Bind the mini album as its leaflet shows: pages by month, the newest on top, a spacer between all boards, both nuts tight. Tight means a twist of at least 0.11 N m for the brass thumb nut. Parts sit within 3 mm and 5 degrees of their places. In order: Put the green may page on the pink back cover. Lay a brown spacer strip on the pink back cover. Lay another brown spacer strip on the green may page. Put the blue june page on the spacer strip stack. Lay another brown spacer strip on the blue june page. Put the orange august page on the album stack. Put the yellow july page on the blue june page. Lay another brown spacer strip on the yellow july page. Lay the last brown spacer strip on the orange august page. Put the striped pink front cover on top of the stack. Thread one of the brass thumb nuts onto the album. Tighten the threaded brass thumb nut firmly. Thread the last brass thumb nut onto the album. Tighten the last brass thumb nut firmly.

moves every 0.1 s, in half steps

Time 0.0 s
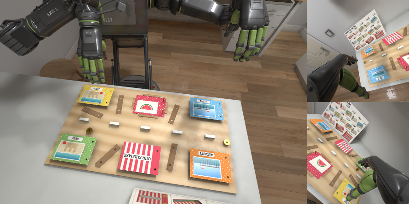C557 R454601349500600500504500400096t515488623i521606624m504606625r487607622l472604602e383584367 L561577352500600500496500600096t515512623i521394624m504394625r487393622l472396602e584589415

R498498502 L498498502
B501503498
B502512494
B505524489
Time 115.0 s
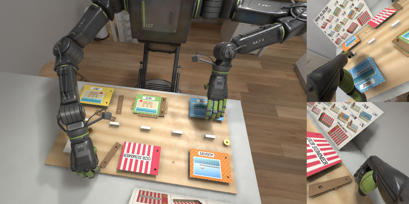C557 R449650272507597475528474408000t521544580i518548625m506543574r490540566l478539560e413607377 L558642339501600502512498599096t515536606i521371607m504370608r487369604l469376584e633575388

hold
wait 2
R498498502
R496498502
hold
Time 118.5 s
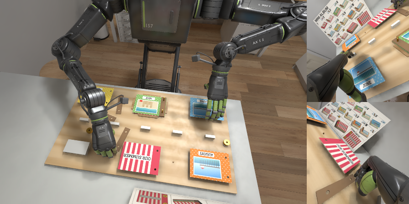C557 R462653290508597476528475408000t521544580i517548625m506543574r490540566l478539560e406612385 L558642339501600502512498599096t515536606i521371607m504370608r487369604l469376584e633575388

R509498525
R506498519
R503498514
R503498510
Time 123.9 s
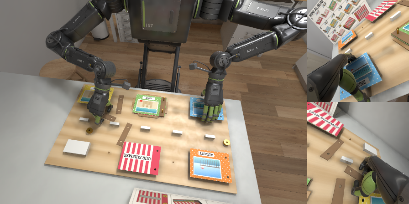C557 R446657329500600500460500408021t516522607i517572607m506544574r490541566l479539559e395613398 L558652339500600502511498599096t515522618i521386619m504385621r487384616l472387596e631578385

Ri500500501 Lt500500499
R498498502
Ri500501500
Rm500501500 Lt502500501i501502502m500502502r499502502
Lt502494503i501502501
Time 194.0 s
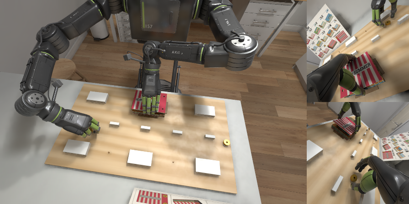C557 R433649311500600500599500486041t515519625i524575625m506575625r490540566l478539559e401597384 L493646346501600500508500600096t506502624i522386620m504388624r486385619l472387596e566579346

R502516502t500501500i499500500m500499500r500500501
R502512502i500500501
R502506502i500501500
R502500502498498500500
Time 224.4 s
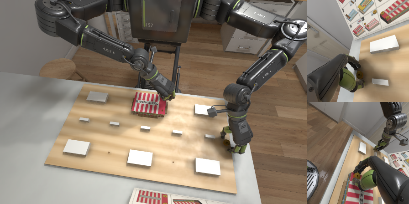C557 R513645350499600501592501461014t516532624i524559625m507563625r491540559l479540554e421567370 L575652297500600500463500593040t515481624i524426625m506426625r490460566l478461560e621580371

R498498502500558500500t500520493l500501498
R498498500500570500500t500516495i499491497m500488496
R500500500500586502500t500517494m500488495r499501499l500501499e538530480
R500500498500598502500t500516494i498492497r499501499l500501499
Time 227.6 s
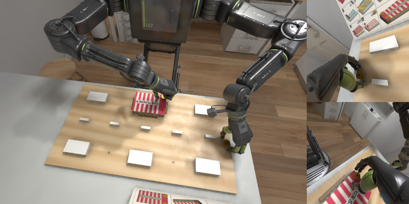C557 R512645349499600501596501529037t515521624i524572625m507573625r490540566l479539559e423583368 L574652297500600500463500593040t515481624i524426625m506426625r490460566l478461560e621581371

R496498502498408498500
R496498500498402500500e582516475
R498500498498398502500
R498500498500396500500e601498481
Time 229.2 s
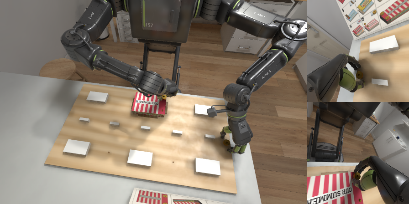C557 R512645349499600500576501566016t515532624i524561625m506565626r490540566l479539559e431588365 L574652297500600500463500593040t515481624i524426625m506426625r490460566l478461560e621580371

R500498502500598500500t503528488i497485494m499482492r500500497l501500497
R500496502500588498500t503528487m499481491r500500497
R500496500498580498500t503529487i497485494m499481491r500500497l501501498e469432515
R500498500498570500500t502528488m499482492r500500497l500500498
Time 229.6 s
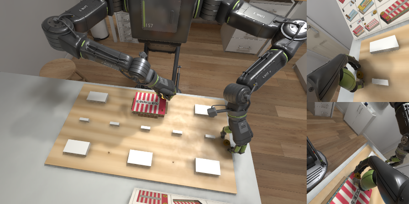C557 R512645350499600500600501503014t516533623i523559625m506564625r490540562l479539556e420577369 L574652297500600500463500593040t515481624i524426625m506426625r490460566l478461560e621581371

R500498500500562500500t501526489i498486495r500500497l500500498
R498498500500556500500t501525490i498487495m500483493l500500498e500464504
R498498500500556500500t500524491i498488496m501485494r500501497l500501498e500500500
R498500500500560500500t499519493i499491497m501487495l500501498
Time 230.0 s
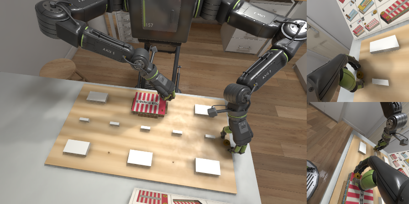C557 R513645350499600501592502460014t516532624i523559625m506563626r490540559l479540553e421570370 L575652297500600500463500593040t515481624i524426625m506426625r490460566l478461560e621580371

R498498500498566500500t499515495i499493497m500489495l500501498
R500498500498578500500t499514495r500501498
R500498498500590500500t499516495m500488495l500501499e546530479
R500498498500600500500t499520493i498491497m499486494r499501499
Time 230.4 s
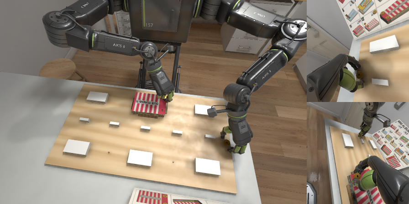C557 R513645349500600501554501416015t516531624i524559624m506563626r490541556l478541551e425576367 L574652297500600500463500593040t515481624i524426625m506426625r490460566l478461560e621580371

R500498498498608502500t500524491i498489497m499485494r499502500e591522470
R498498496498612502500t500525490i498489496m499485493
R498498498500608502500t500526490m500485493e595524482
R496498500500570502500t500524491m500485494
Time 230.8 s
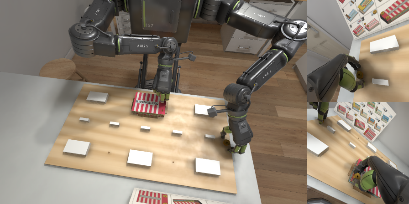C557 R514645349501600501475501403014t514531624i523558624m507563625r490543556l478542551e445582362 L575652297500600500463500593040t515481624i524426625m506426625r490460566l478461560e621580371

R496498500498524502500i499491497m499486494
R496498502t502521493i499494498m498487495r500500499
R496498502500500500500t501515495i499496499m499489496
Rt501516495
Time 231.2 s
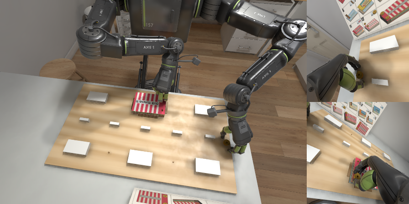C557 R514645349500600500464501407015t514531624i524558625m506563626r490543556l478542551e448583361 L574652297500600500463500593040t515481624i524426625m506426625r490460566l478461560e621580371

R496498502500498500500t500511497i499497499m500492497
R496498502500492500500t500503499i500499499m499498499
R498498502500484500500t500499500i500501500m499502500
R498498502500468500500t499497500i500503500m499504500
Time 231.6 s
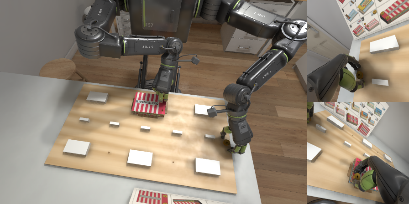C557 R513645349500600501470501405017t515529624i524559625m506564626r490543556l478542551e447582361 L575652297500600500463500593040t515481624i524426625m506426625r490460566l478461560e621580371

R498498504500446500500t499494500i500508500m500507500r500500501l500500501
R496498504500420500500t500490500i500513500m500508499r500497503l500499504e433480513
R496498504500404498500t500493500i500510500r500498506l500499503
R497498506502400498500t501497500r500499504l501498505e416478527
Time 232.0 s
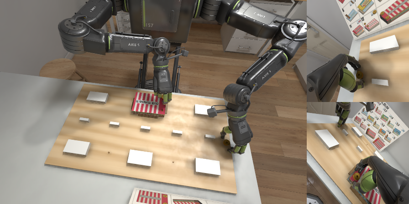C557 R513645349499600501525501403036t514521624i524571625m506572625r490541559l478541554e433579364 L574652297500600500463500593040t515481624i524426625m506426625r490460566l478461560e621581371

R497496506500402498500r500500502l501500503
R499496506500408498500r500501503l500500503e448470523
R496496502502416498500m500499500r500501503l500500502
R496498502502432498500e493456509
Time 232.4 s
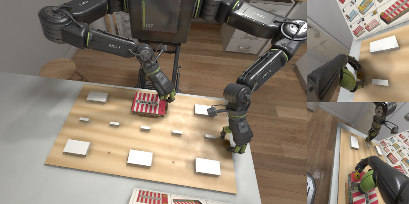C557 R513645350498600501581502442037t515521624i524572625m506573625r490542563l478540558e421571369 L574651297500600499463501593040t515481624i524426625m506426625r490460566l478461560e621581371

R496498500500442498500r500500502l501500501
R498496500500448498500l501500501
R498496500500448498500r500499501e494528499
R498496500500446498500r500499501l500499501e484572498
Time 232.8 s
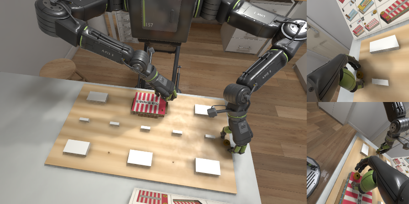C557 R513645350499600500598501480036t515521624i524572625m506572625r490541565l479540559e421569370 L575652297500600500463500593040t515481624i524426625m506426625r490460566l478461560e621580371

R496498502500442498500e488594497
R496498502500432500500
R496498500500422500500
R498498500500414498500
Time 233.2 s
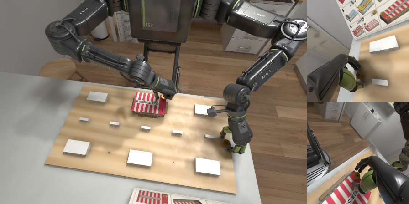C557 R512645349499600500595501531036t515521624i524572625m506572625r490541566l478539560e423585368 L574652297500600500463500593040t515481624i524426625m506426625r490460566l478461560e621580371

R498500500498408498500
R496500500498402500500
R496498500500396500500e596502476
R498498498498396500500
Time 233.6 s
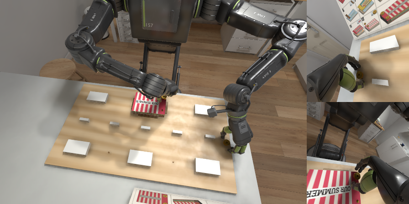C557 R511645349500600500550500587036t515521624i524572625m506572625r490541566l478539560e439590363 L575652297500600500463500593040t515481624i524426625m506426625r490460566l478461560e621580371

R498498498498408502500
R498498500498446502500
hold
hold
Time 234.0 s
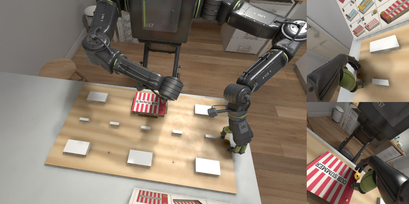C557 R512645349500600500508500600036t515521624i524572625m506572625r490541566l478539560e451590362 L575652297500600500463500593040t515481624i524426625m506426625r490460566l478461560e621580371

hold
Rt500508500i500494500m500492500
R500498502500508502500t500512500i500490500m500489500
R498498504500548502500t500511500i500490500m500489500e460498504
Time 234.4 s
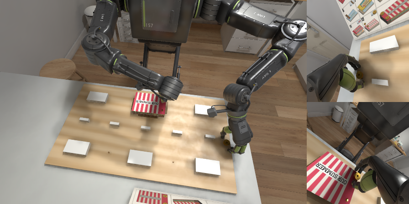C557 R511645349499600500511500599025t515527624i524567625m506566625r490541566l478539560e450589362 L574652297500600500463500593040t515481624i524426625m506426625r490460566l478461560e621580371

R498498504500592500500t500504500i500496500m501500500
R496498504500610500500t500498500i500496501m500502500e397500519
R496498504500612500500t501506498i500499500m500494498
R500498504498604498500t502520493i499492497m499487495r500500498l501501498e414484525
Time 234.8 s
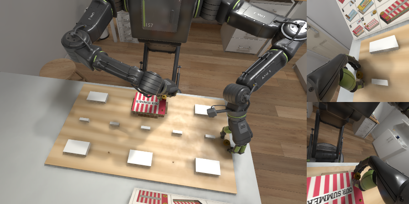C557 R511645349498600500576501565019t515530624i524561626m507567626r490541566l478539560e431589365 L574652297500600500463500593040t515481624i524426625m506426625r490460566l478461560e621580371

R502498502498598498500t504531487i498487494m499480492r500500497l501500497
R502496502500590498500t503532486i498486494m499480491
R500496502500580498500r500500497l501500497e471440513
R500498500500570498500i497488495r500500497
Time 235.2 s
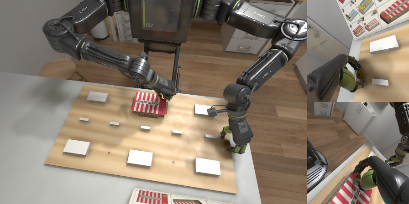C557 R512645350499600500600501503014t516533624i524559624m508565626r490540562l479539556e419580369 L575652297500600500463500593040t515481624i524426625m506426625r490460566l478461560e621580371

R500498500500560500500t502529487i497489496m498481492l500500498
R498498502500556500500t501527488i497490496m498482492r500500497l500500498e514444501
R498498502500558500500t500524490i498491497m498484493l500500498
R498498502500560500500r500501497l500501498
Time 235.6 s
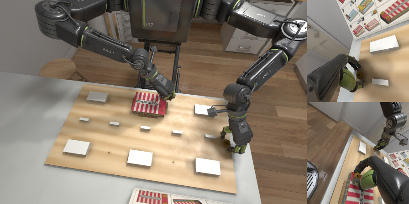C557 R513645350499600501591501459014t517533623i523560624m507565626r490540559l479539554e421569370 L575652297500600500463500593040t515481624i524426625m506426625r490460566l478461560e621580371

R500498500500562500500t499516494i499495498m498487495l500501498
R500498498500574500500i499494498r500501498
R500498498500588500500t499516495r500501499l500501499e542526480
R500498498498598502500t499519493i499492497m500486494
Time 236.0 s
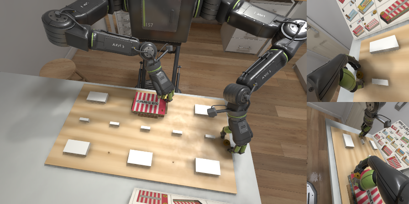C557 R513645350500600501556501417015t517533624i523560625m506565626r490541557l478541552e425575367 L574652297500600500463500593040t515481624i524426625m506426625r490460566l478461560e621580371

R500498496498606502500t499524490i498490496m500484493r499501499l500501499e589520471
R498498496500612500500t499525490r499501499
R498498496500612500500t499526489m499484493e598530480
R496498498500576502500t499527489
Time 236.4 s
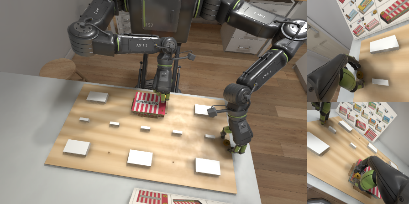C557 R514645349502600501476501403014t516532624i523559624m507564625r490542556l478542551e445581362 L575652297500600500463500593040t515481624i524426625m506426625r490460566l478461560e621580371

R496498500498528502500i499491497r500501500
hold
R494498503500500502500
Rt500525489i499493497
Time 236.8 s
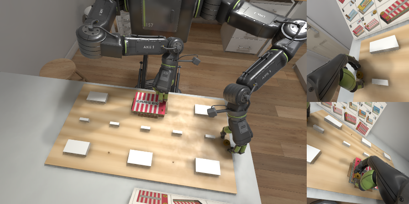C557 R514645349501600500464500407014t515532624i523559624m507564625r490543556l478542551e448582361 L574652297500600500463500593040t515481624i524426625m506426625r490460566l478461560e621580371

R496498500
R498498502500500500500t499524491i499493498m499485494
hold
hold
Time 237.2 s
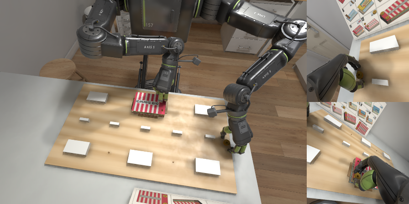C557 R514645349501600500464500407014t515533624i524559624m507564626r490543556l478542551e449582361 L574652297500600500463500593040t515481624i524426625m506426625r490460566l478461560e621580371

hold
R498498502500500500500
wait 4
R496498500500494500500t499513496i499497499m499492497
R496498500500486500500t500499500i500499500m500499500
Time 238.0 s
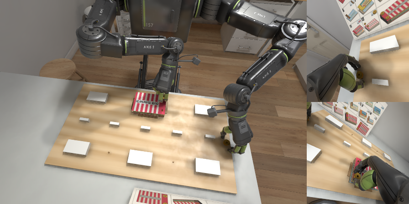C557 R514645349500600500467500406015t515532624i524559625m506564626r490543556l478542551e448582361 L575652297500600500463500593040t515481624i524426625m506426625r490460566l478461560e621580371

R496498502500470500500t500498500i500502500m500502500
R496498502500450500500t500496500i500504500m501505500
R496498504500426500500t499491499i500511500m500510499r500499502l500499501e437476511
R497498506500406498500t499490500i500511501m500507500r500500504l501498505
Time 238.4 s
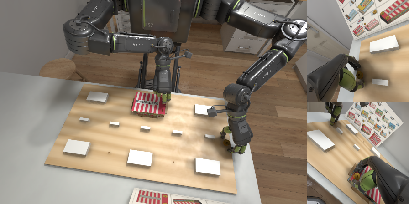C557 R513645349500600501512501401029t515525624i524566625m507572626r490543557l478541551e439579363 L574652297500600500463500593040t515481624i524426625m506426625r490460566l478461560e621580371

R497498506502400498500t499493500r500499504l500499504
R497498506502402498500t500498501m500499500r500497504l501498504e424476528
R496498504500406498500r500498504l501499504
R496496504500414498500r500499504l501499504
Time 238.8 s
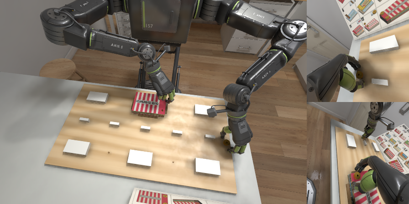C557 R513645350499600501575502433036t515521625i524572626m507572625r490540563l479539557e423574368 L574652297500600500463500593040t515481624i524426625m506426625r490460566l478461560e621581371

R498496504500430498500r500501503e487452511
R496498500500442498500r500500502
R496498500500448498500r500500502
R498498500500450498500e498512498
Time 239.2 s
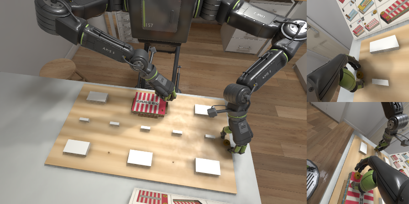C557 R512645350499600500596501472036t515521625i524572626m507572625r490541566l479539559e422565370 L575652297500600500463500593040t515481624i524426625m506426625r490460566l478461560e621580371

R498496500500448498500l500500501e484554498
R498496502500446498500e482586498
R496498502500438500500e497594494 Le502506500
R494498503500426500500
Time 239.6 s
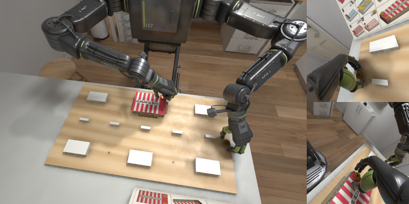C557 R512645350499600500599501516036t515521625i524572626m507572625r490541566l479539560e420581369 L574651297500600500463500593040t515481624i524426625m506426625r490460566l478461560e621581371

R496498500500416500500
R496500500500410500500
R498498500500404500500e576514476
R498498498498400500500
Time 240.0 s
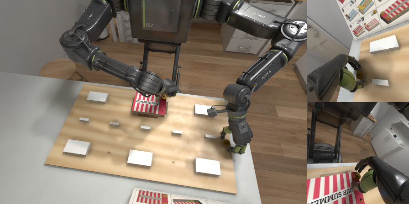C557 R511645349500600500564500576036t515521625i524572626m507572625r490541566l479539560e432589365 L575652297500600500463500593040t515481624i524426625m506426625r490460566l478461560e621581371

R498498498498396500500
R496500498498398500500e601494483
R498498498498430502500
R498498500498472502500
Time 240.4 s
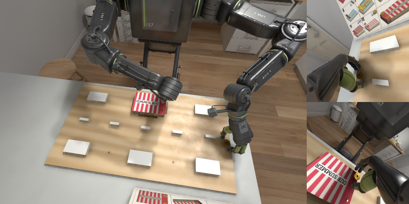C557 R512645349500600500509500600036t515521625i524572626m507572625r490541566l479539560e450588362 L575652297500600500463500593040t515481624i524426625m506426625r490460566l478461560e621581371

R496500500
hold
Rt500505500i500496500m500496500
Rt500509500i500492500m500493500
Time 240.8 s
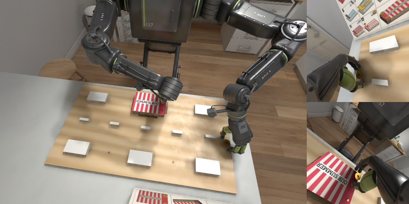C557 R511645349500600500509500600032t515523625i524570626m507570626r490541566l479539560e451588362 L574652297500600500463500593040t515481624i524426625m506426625r490460566l478461560e621581371

Rt501513497i499494498m499494498r500500498l500501499
Rt500506500i500494500m500494500r500499500
Rt500503500i500496500m500499500
Rt500496501i500498501m500501501r500500501l501500501
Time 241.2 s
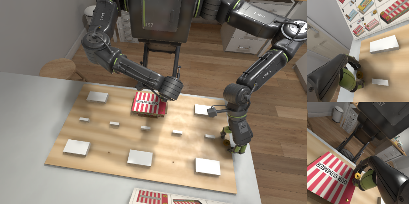C557 R511645349500600500509500600018t515531624i524562625m506566626r490540566l478539559e451588362 L574652297500600500463500593040t515481624i524426625m506426625r490460566l478461560e621581371

R498498502500502500500t500502499i500499500m500497499
R498498504500538500500t501516495i499493498m499490497r500501498l500500499
R499498506500584500500t503529489i498487495m499484494r500500497l500500497e424502508
R497498506500606500500t504532485i498485494m499483492
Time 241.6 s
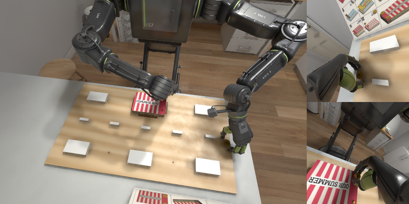C557 R511645349499600500548501588014t516533624i523560625m506564625r490540564l479539558e443589362 L575652297500600500463500593040t515481624i524426625m506426625r490460566l478461560e621581371

R499498506500610500500t503531486r500500497l501501497
R500498504500606500500m500482492r500500497e412486525
R502498504500600498500t502528488i497489496l501501498
R502498504498590498500t502526488i497491496m500482492r500500497l500500498
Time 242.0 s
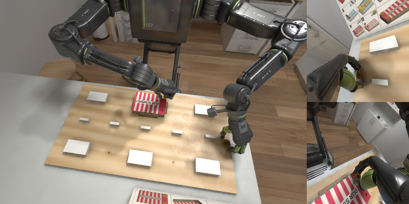C557 R512645350499600501596501528012t516534623i524557624m506565625r490540561l479541555e424586367 L574652297500600500463500593040t515481624i524426625m506426625r490460566l478461560e621581371

R502498502498580500500t501525490i498492497m499485494l500500498e469444513
R500498500500572500500t501523491i498493497r500501497l500500498e491426507
R500498500500560500500t500521492m500485494r500501497l500501498
R500498500500554500500t500520492i498493498l500501498e508440503
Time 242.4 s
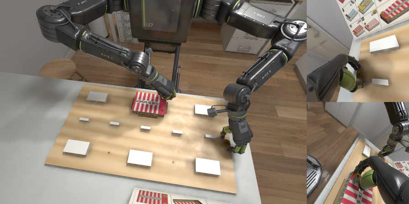C557 R513645350499600501598501478012t517535624i523558624m505565625r490541557l478541552e420572370 L575652297500600500463500593040t515481624i524426625m506426625r490460566l478461560e621581371

R498500500500556500500t499519493i499493498m501486494r500501498
R498500500500558500500
R498498500500560500500t499516494i499495498m500487495r499501499
R500500498500570500500t499518493i498494498m500486494r499502499
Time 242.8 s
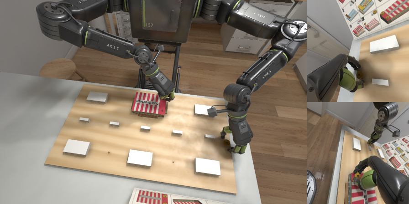C557 R513645350500600501578501438013t516534623i524558624m506565626r490542556l478542551e421570369 L575652297500600500463500593040t515481624i524426625m506426625r490460566l478461560e621581371

R500500498500586502500e538532480
R500498496500596502500t499519493
R500500496498606502500t500520492i498492497m499485494
R497498494498612502500i498493497e596520472
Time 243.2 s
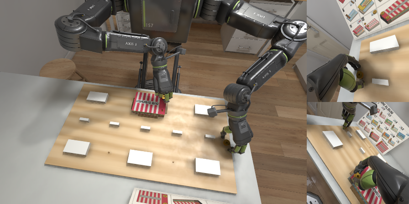C557 R514645349501600501515501401013t516534624i524558624m507565625r490543556l478542551e433577364 L575652297500600500463500593040t515481624i524426625m506426625r490460566l478461560e621581371

R495498494500614500500
R496500496500588502500t499521492
R494500501500542502500
Rt499523491i499494498
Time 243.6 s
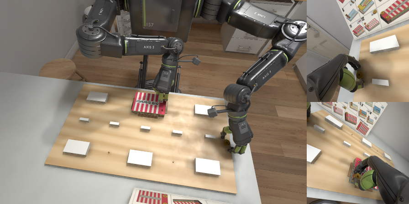C557 R514645349501600500464501407013t516533624i523557624m506564625r490543556l478542551e448582361 L575652297500600500463500593040t515481624i524426625m506426625r490460566l478461560e621581371

R494498503
hold
R496498500500496502500t499512496i499497499m500493497
R496498500500490502500t500499500i499500500m500499500
